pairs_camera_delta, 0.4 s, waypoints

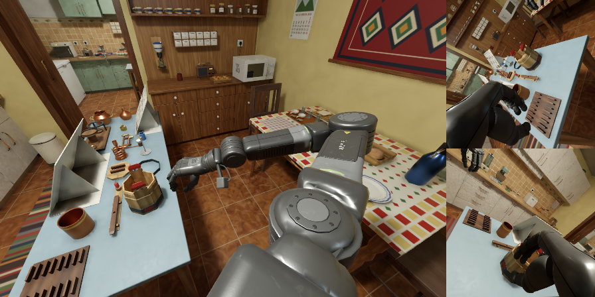R -141 130 548, -37 74 57, -93 -31 -21, 20, tips 15 30 125, 24 65 126, 6 64 126, -10 40 66, -22 39 59. L -495 334 261, -21 67 71, -22 68 -70, 19, tips 15 -30 124, 23 -64 125, 6 -64 125, -10 -40 67, -22 -39 60. Base. Head -55 37. Camera 687, 0 -80 -60

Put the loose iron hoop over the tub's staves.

R: position x=+0 y=+0 z=-1 rotation rx=+0.0 ry=-0.4 rz=-0.2 thumb thumb_x=+0 thumb_y=-1 thumb_z=+0 index index_x=+0 index_y=+0 index_z=+0 middle middle_x=+0 middle_y=+0 middle_z=+0 ring ring_x=+0 ring_y=+0 ring_z=+0 little little_x=+0 little_y=+0 little_z=+0 | L: position x=-1 y=+1 z=-1 rotation rx=+0.0 ry=+0.1 rz=-0.1 grip=-1 thumb thumb_x=+0 thumb_y=+0 thumb_z=+0 index index_x=+0 index_y=+1 index_z=+0 middle middle_x=+0 middle_y=+0 middle_z=+0 ring ring_x=+1 ring_y=+0 ring_z=-1 little little_x=+0 little_y=+0 little_z=+0 | base forward=-57 left=-79 turn_left=+0.0 | head pan=+0.0 tilt=+0.1
